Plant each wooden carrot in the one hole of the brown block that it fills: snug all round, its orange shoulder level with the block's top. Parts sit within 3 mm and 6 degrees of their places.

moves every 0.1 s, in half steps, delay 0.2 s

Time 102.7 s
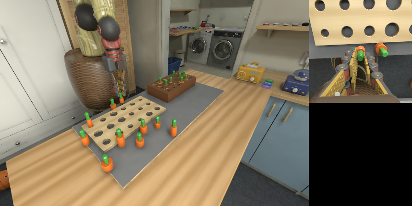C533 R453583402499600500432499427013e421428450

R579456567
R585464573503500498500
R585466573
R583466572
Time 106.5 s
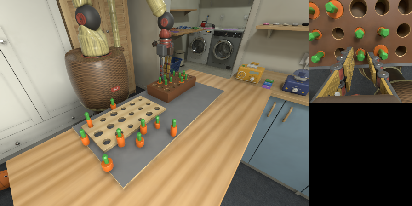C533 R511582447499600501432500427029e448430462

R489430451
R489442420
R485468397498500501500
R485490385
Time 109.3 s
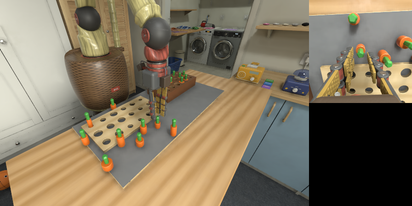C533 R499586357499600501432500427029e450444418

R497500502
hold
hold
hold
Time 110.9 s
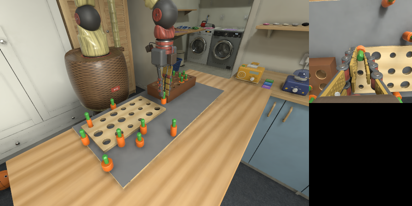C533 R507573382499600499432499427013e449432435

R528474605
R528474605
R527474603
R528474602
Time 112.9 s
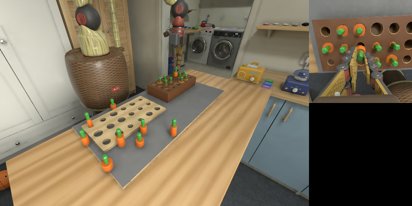C533 R528569447499600500432500427013e453428463

R497520499
R497522499
R498526501
R497530502499500498516
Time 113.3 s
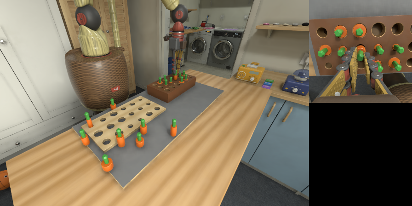C533 R528575447499600500432499427013e456430462

R496522500
R497510499
R497500499502500499500
R497498499
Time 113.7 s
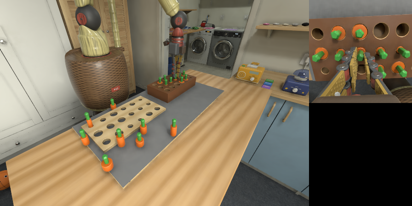C533 R528581447499600500432499427013e459433462

hold
hold
hold
hold
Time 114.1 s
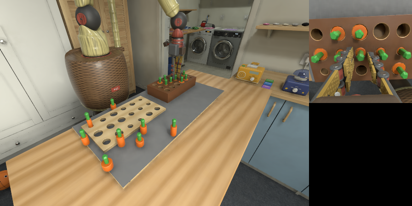C533 R528582447500600500432500427029e459434462

hold
hold
R496496500
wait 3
R497478499
R495460499
R482438490
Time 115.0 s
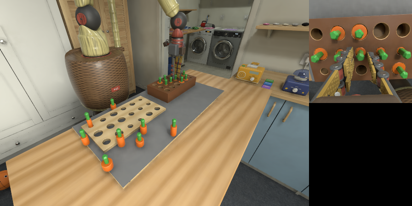C533 R527582447500600500432500427029e459434462

R462434476
R438450458
R417480443
R407498434
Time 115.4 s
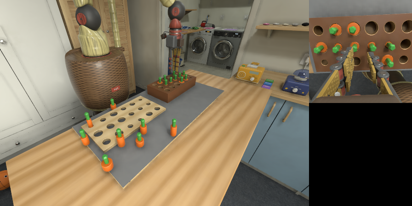C533 R523570444500600500432500427029e451427462

R406504433
R404506434
R403506435
R404504434
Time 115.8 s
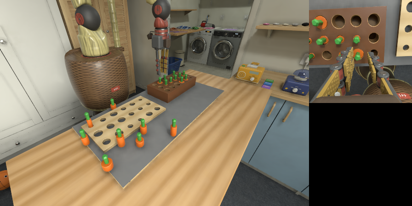C533 R503570431501600501432501427029e439423459

R404504434497500502500
R404504434
R403504435
R403504432
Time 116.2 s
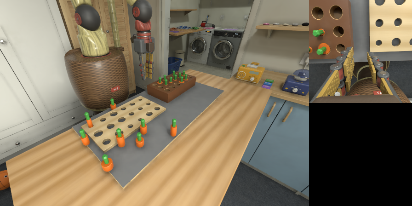C533 R486571420501600501432501427029e430421457

R403504432
R403504432
R403506435
R406510437
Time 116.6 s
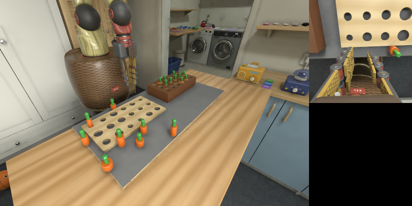C533 R464572405501600501432501427029e423420454

R418516444
R445522463
R471526482
R490518494
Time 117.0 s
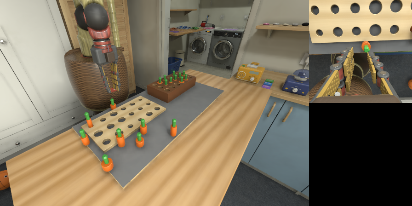C533 R446575393501600501432502427029e418420448

hold
hold
hold
hold
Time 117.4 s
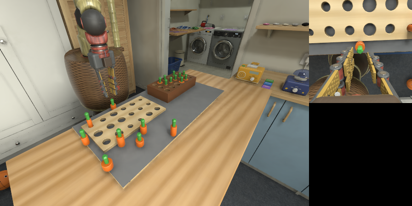C533 R444578392500600500432500427029e419422445

hold
R500498500
hold
hold
hold
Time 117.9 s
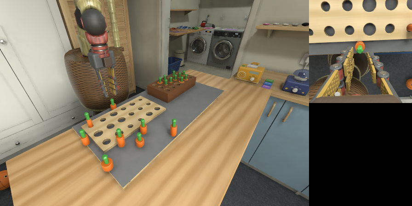C533 R444578392500600500432500427029e419422445

R499510503
R501524502
R501534502
R501536502500500500471
R499530503
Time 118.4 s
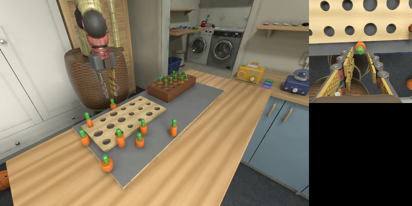C533 R444581392500600500432500427029e420424443

R498522501
R497510502
hold
R498496501
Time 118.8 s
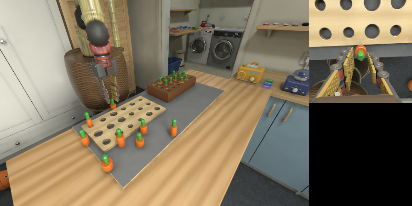C533 R445588392499600501432500427029e422427438

hold
hold
hold
R498484501
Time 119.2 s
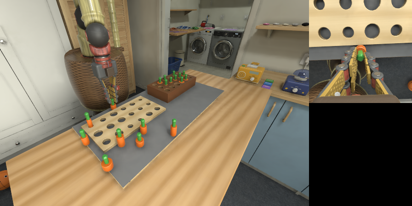C533 R444588392500600500432500427014e422428438

R502468503
R520452509
R540448520
R567452530
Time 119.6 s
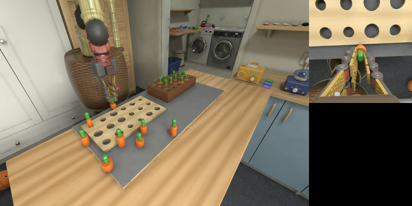C533 R445586392500600500432500427013e421426440

R584464539
R593472542
R594476544
R594478544
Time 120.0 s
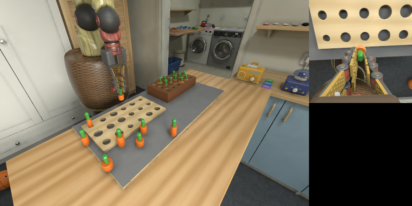C533 R457576397499600499432499427013e424422447

R596478543
R594480544
R595480541
R593480542
